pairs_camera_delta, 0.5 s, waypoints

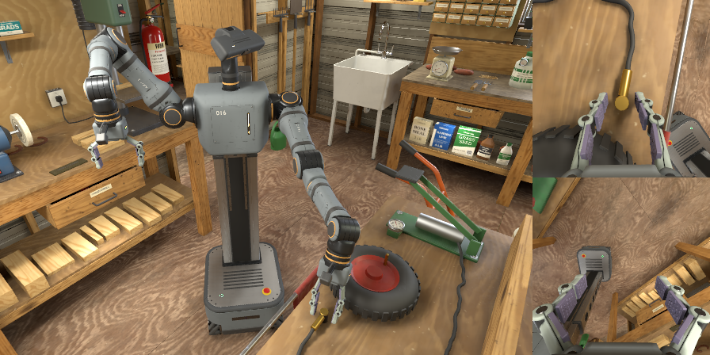R -427 -34 1002, 1 85 53, -99 7 -9, 106. L 155 354 900, -18 97 18, -89 -24 39, 46. Camera 814, -1 -85 -53

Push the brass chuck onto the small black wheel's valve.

R: position x=+0 y=+0 z=+0 rotation rx=-0.1 ry=+0.0 rz=+0.0 | L: position x=+0 y=+2 z=+0 rotation rx=-0.2 ry=+0.0 rz=-0.1 grip=-40
